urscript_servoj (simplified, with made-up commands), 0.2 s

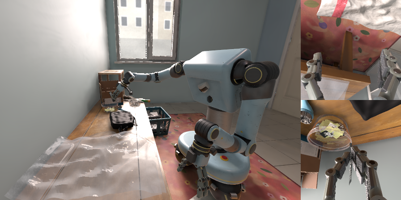R joints 28 73 111 41 -75 61, 590 -572 548, 50 -37 -78, 61 79 1, 2. L joints 24 0 127 0 -108 -1, 486 240 385, 25 0 -97, 1 100 0, 104. Torso joints 7. Camera 823 541 850, -45 -85 -28, -89 46 1
right: servoj([0.4856, 1.2714, 1.9429, 0.7176, -1.3173, 1.0683])
right: rq_move(250)
left: servoj([0.4163, -0.0040, 2.2192, -0.0026, -1.8891, -0.0119])
left: rq_move(0)
set_torso([0.007])

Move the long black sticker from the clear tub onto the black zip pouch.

right: servoj([0.4571, 1.2471, 2.0319, 0.6668, -1.3166, 1.4078])
right: rq_move(255)
left: servoj([0.4164, -0.0052, 2.2197, -0.0042, -1.8894, -0.0130])
